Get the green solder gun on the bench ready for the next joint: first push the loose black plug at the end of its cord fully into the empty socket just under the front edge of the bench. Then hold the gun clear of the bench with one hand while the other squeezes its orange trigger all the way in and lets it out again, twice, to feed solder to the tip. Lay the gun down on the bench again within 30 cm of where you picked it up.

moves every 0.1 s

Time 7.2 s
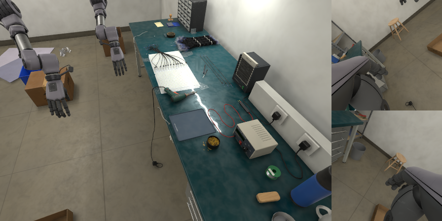C547 R377666407500600500528500404096t515488623i526605624m505606625r484606622l460602603e313579477 L421675503500600500472500596096t515512623i526395624m505394625r484394622l460398603e384601596

hold
L500493496
L501482489
L503470482
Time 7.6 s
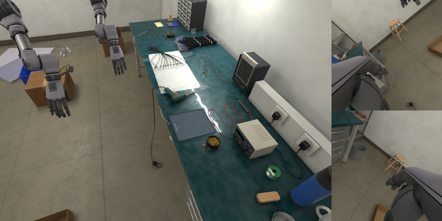C547 R377666407500600500528500404096t515488623i526605624m505606625r484606622l460602603e313579477 L421670500500600500472500596096t515512623i526395624m505394625r484394622l460398603e384601596

L504460477
L503456475
L503455473
L503455473
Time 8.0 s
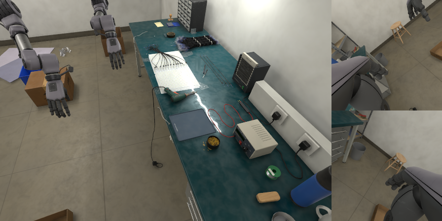C547 R377666407500600500528500404096t515488623i526605624m505606625r484606622l460602603e313579477 L422654491500600500472500596096t515512623i526395624m505394625r484394622l460398603e388603590

L504455474
L503455474
L503455474
L503459476
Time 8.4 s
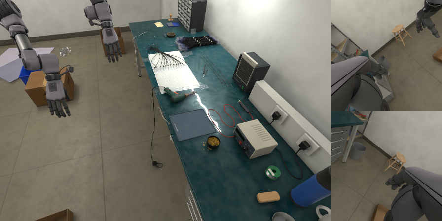C547 R377666407500600500528500404096t515488623i526605624m505606625r484606622l460602603e313579477 L424634479500600500472500596096t515512623i526395624m505394625r484394622l460398603e392606578

L503461477
L502466480
L502470483
L502477486
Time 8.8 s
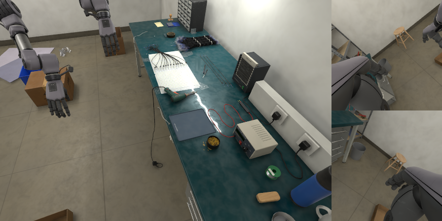C547 R377666407500600500528500404096t515488623i526605624m505606625r484606622l460602603e313579477 L425620471500600500472500596096t515512623i526395624m505394625r484394622l460398603e396608564

L502481489
L501488493
L500494497
hold
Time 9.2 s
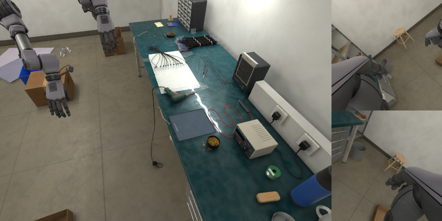C547 R377666407500600500528500404096t515488623i526605624m505606625r484606622l460602603e313579477 L425616468500600500472500596096t515512623i526395624m505394625r484394622l460398603e397608558

hold
hold
R499501500
R496503499500502499500
R490507499500504499500
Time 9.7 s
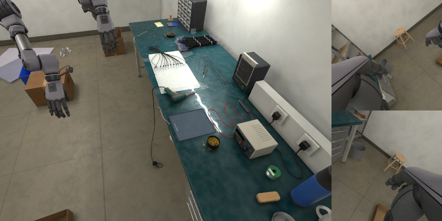C547 R376667407501600500526500404096t515488623i526605624m505606625r484606622l460602603e313579477 L425616468500600500472500596096t515512623i526395624m505394625r484394622l460398603e396608558

R482513499500506498500
R474518499500509497500
R466522499499511496500
R459525501499513496500
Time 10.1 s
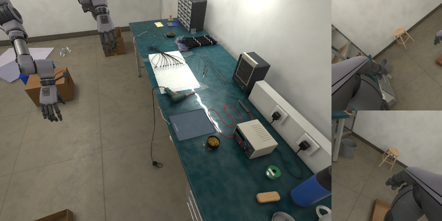C547 R365675407505600499513498401096t515488623i526605624m505606625r484606622l460602603e308587482 L425616468500600500472500596096t515512623i526395624m505394625r484394622l460398603e396608558

R451528504498515496500
R443529506497516496500
R436530511496517496500
R431527516495517496500
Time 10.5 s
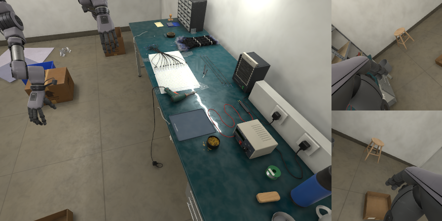C547 R340687410510599493489494401096t515488623i526605624m505606625r484606622l460602603e295599493 L425616468500600500472500596096t515512623i526395624m505394625r484394622l460398603e397608558

R427523521495517496500
R424517526494516496500
R422511531492515496500
R426504537492513496500
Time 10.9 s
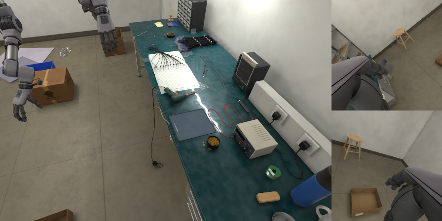C547 R309693421514597481467487407096t515488623i526605624m505606625r484606622l460602603e277609513 L425616468500600500472500596096t515512623i526395624m505394625r484394622l460398603e397608558

R437500544493512495500
R451500553495510494500
R461502563497508496500
R466503569500507499500
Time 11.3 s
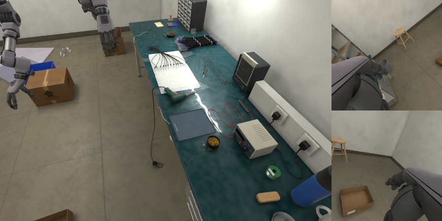C547 R291692440517595474455484412096t515488623i526605624m505606625r484606622l460602603e261609538 L425616468500600500472500596096t515512623i526395624m505394625r484394622l460398603e397608558

R467501571503507502500
R466497570504508504500
R468493565504508505500
R470489560504508505500
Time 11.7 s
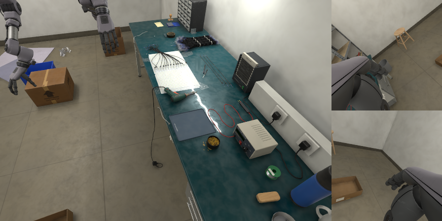C547 R275690472509597477445486417096t515488623i526605624m505606625r484606622l460602603e254601562 L425616468500600500472500596096t515512623i526395624m505394625r484394622l460398603e397608558

R473487552503507504500
R476486545503506504500
R479486538502505504500
R483486531501505504500
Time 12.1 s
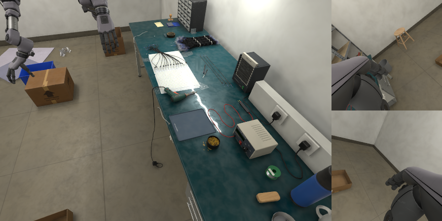C547 R265684490503598479440485422096t515488623i526605624m505606625r484606622l460602603e249591577 L425616468500600500472500596096t515512623i526395624m505394625r484394622l460398603e397608558

R486487525501504503500
R490491518501503502500
R493494511501502502500
hold
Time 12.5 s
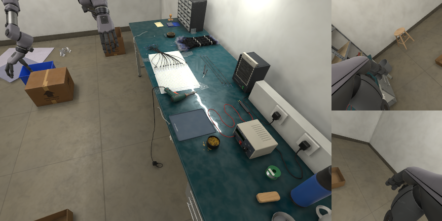C547 R261680497499598481437484424096t515488623i526605624m505606625r484606622l460602603e248586583 L425616468500600500472500596096t515512623i526395624m505394625r484394622l460398603e396608558

R500499501
R500500500
hold
hold
B500500502
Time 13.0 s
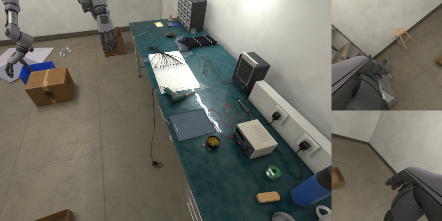C547 R261680497499598481437484424096t515488623i526605624m505606625r484606622l460602603e248585583 L425616468500600500472500596096t515512623i526395624m505394625r484394622l460398603e396608558

B502499506
B504498511
B505497517
B507496524
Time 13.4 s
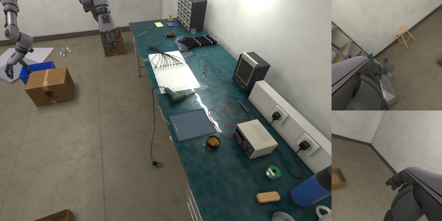C547 R262680494499598481439484422096t515488623i526605624m505606625r484606622l460602603e247585580 L427616470500600500469500595096t515512623i526395624m505394625r484394622l460398603e396608559

B509495530
B511494535
B512493541
B514493546
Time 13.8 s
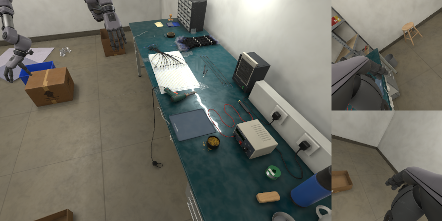C547 R267680484501598481447484417096t515488623i526605624m505606625r484606622l460602603e243585568 L434616476500600500460500592096t515512623i526395624m505394625r484394622l460398603e394608562

B516492552
B517491555
B518491560
B519490565
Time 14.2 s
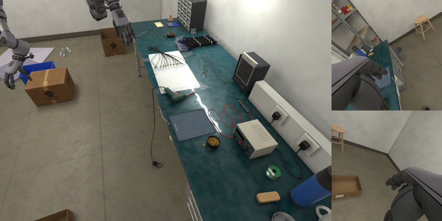C547 R277680468504598481461484409096t515488623i526605624m505606625r484606622l460602603e240585548 L443616488500600500446500584096t515512623i526395624m505394625r484394622l460398603e390608566

B521490568
B522489572
B523489576
B524488580
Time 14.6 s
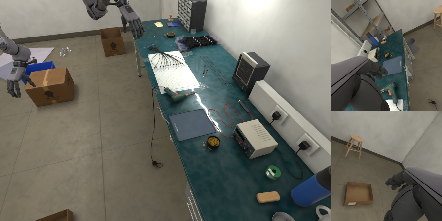C547 R294680451508598482481484403096t515488623i526605624m505606625r484606622l460602603e242585521 L452616505500600500429500571096t515512623i526395624m505394625r484394622l460398603e385608570

R500500500 B525488582
B526487585
B527487586
B527487588
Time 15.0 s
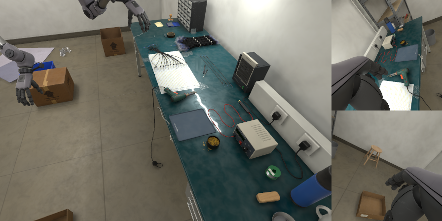C547 R318680436512598485505484401096t515488623i526605624m505606625r484606622l460602603e250586492 L458616526500600500415500552096t515512623i526395624m505394625r484394622l460398603e377608574

B528487589
B527487589
B527487590
B527487589
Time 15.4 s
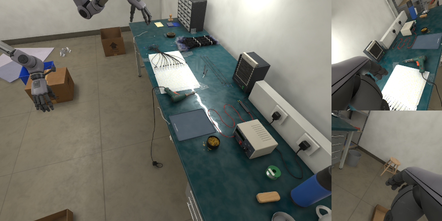C547 R346680427515598488530484406096t515488623i526605624m505606625r484606622l460602603e266586463 L459616550500600500404500528096t515512623i526395624m505394625r484394622l460398603e368608575

B527487589
B527487588
B527487588
B526487584
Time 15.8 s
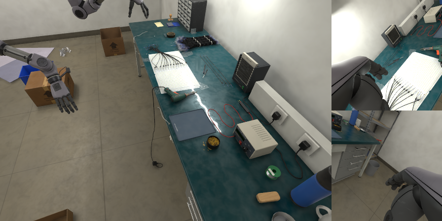C547 R376680426518598493553484417096t515488623i526605624m505606625r484606622l460602603e289586440 L453616573500600500400500503096t515512623i526395624m505394625r484394622l460398603e359608574

B526487583
B525488582
B523489576
B522489574
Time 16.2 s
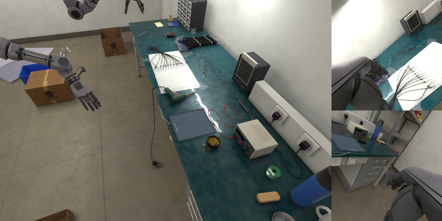C547 R400680430519598496569484429096t515488623i526605624m505606625r484606622l460602603e315586425 L445615590500600500402500482096t515512623i526395624m505394625r484394622l460398603e352608571

B522489572
B521489568
B519490562
B518491559
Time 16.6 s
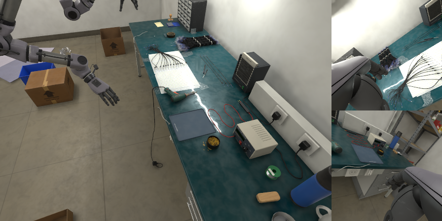C547 R423680440519598501583484447096t515488623i526605624m505606625r484606622l460602603e339586417 L432616606500600500408500460096t515512623i526395624m505394625r484394622l460398603e346608567

B516492554
B515492548
B513493543
B511494538
